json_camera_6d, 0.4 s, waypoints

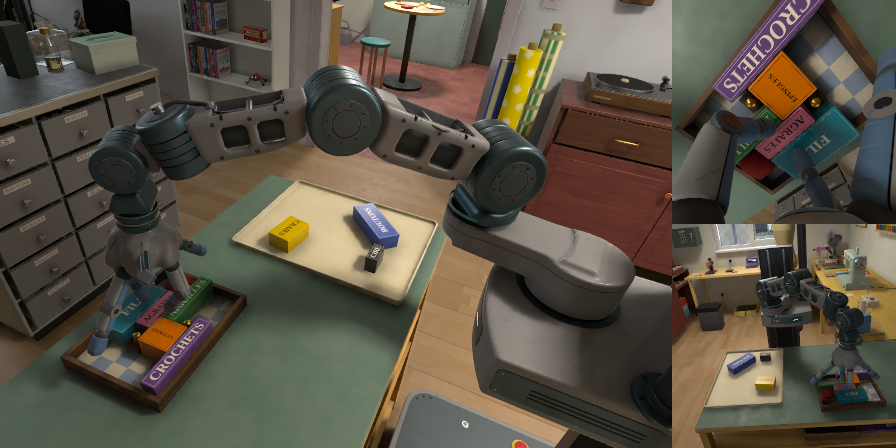R -300 124 709, -9 80 59, -92 -29 25, 32, tips 0 -25 157, 121 0 141, 0 25 157, -122 0 140. Base. Camera 605, 8 -81 -58
{"arm": {"position": [-0.300, 0.124, 0.709], "rotation": [-0.374, 0.524, -0.765, -0.923, -0.292, 0.251], "gripper": 0.032, "thumb": [0.000, -0.025, 0.157], "index": [0.121, 0.000, 0.141], "middle": [0.000, 0.025, 0.157], "ring": [-0.122, 0.000, 0.140]}, "base": [0.000, 0.000, 0.000]}

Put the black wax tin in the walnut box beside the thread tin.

{"arm": {"position": [-0.180, 0.085, 0.754], "rotation": [-0.381, 0.523, -0.762, -0.921, -0.289, 0.263], "gripper": 0.032, "thumb": [0.000, -0.025, 0.158], "index": [0.124, 0.000, 0.138], "middle": [0.000, 0.026, 0.158], "ring": [-0.124, 0.000, 0.138]}, "base": [0.000, 0.000, 0.000]}
